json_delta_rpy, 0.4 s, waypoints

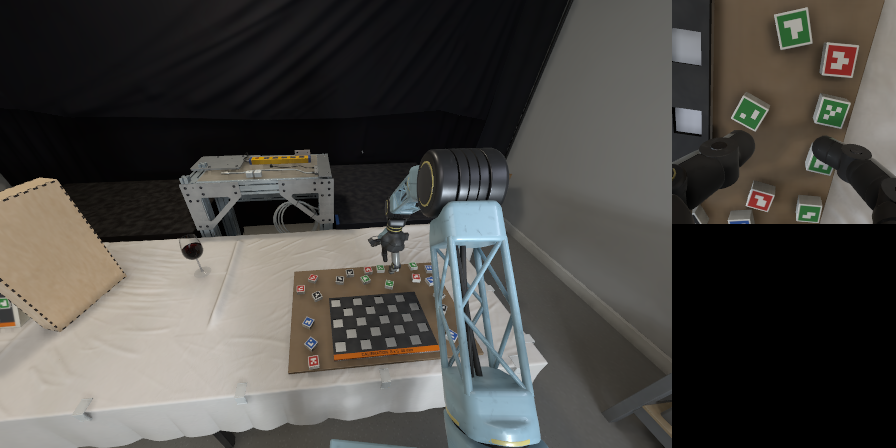R 789 45 849, -2 0 -100, 96 26 -2, 47, tips 0 -36 176, 30 123 159, 0 34 178, -30 123 159. Base. Head 5 35. Camera 29 211 1583, 81 6 -58, 8 -100 0

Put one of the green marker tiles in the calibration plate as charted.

{"arm": {"position": {"x": 30.9, "y": 21.5, "z": -41.3}, "rotation": {"roll": 0.0, "pitch": -0.8, "yaw": -9.4}, "thumb": {"thumb_x": 0.0, "thumb_y": -0.4, "thumb_z": 0.1}, "index": {"index_x": 0.0, "index_y": 2.8, "index_z": -1.9}, "middle": {"middle_x": 0.0, "middle_y": -0.4, "middle_z": 0.2}, "ring": {"ring_x": 0.0, "ring_y": 2.7, "ring_z": -1.9}}}
